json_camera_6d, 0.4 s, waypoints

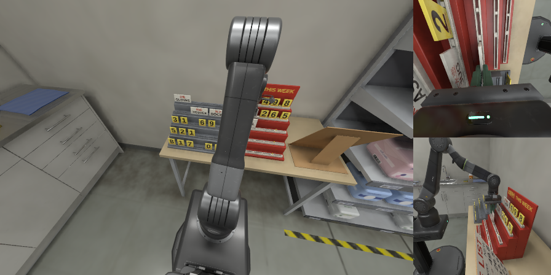R 238 -103 799, 0 68 73, -17 72 -67, 4. Base. Camera 702, 0 -69 -73
{"arm": {"position": [0.238, -0.103, 0.799], "rotation": [0.985, 0.127, -0.116, -0.172, 0.719, -0.673], "gripper": 0.004}, "base": [0.000, 0.000, 0.000]}

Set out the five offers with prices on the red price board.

{"arm": {"position": [0.238, -0.098, 0.806], "rotation": [0.985, 0.127, -0.116, -0.172, 0.719, -0.673], "gripper": 0.000}, "base": [0.000, 0.000, 0.000]}
